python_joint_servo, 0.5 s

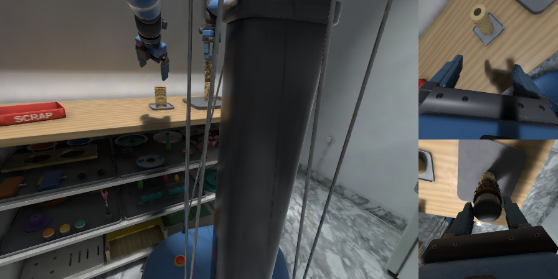R joints -12 40 59 0 -99 156, 647 -97 1011, 0 0 -100, 59 -81 0, 58. L joints -2 -34 124 1 -49 139, 371 201 954, 65 -4 -76, -53 -74 -42, 94. Torso joints 816. Base. Camera -455 203 996, 89 -25 -37, -25 -97 4
right.servo_j([-0.207, 0.690, 1.031, 0.001, -1.719, 2.721])
right.gripper.move(0.058)
left.servo_j([-0.041, -0.596, 2.171, 0.016, -0.863, 2.428])
left.gripper.move(0.094)
torso.move(0.816)
base.move(0.000, 0.000, 0.000)

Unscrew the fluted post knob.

right.servo_j([-0.207, 0.688, 1.035, 0.001, -1.720, 2.954])
right.gripper.move(0.036)
left.servo_j([-0.042, -0.596, 2.171, 0.015, -0.863, 2.430])
